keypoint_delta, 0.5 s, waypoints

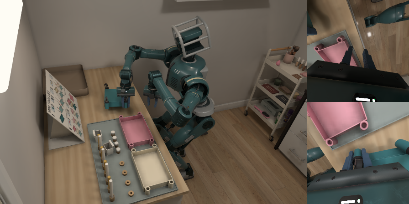R -114 974 1203, 2 98 -22, -99 -1 -14, 24. L 53 919 1157, -1 100 1, 97 1 -24, 31. Base. Camera 1049, 4 61 79, 100 -7 0

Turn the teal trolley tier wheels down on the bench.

R495419536490462412538462418 L500499501505500500497500502 B500500500
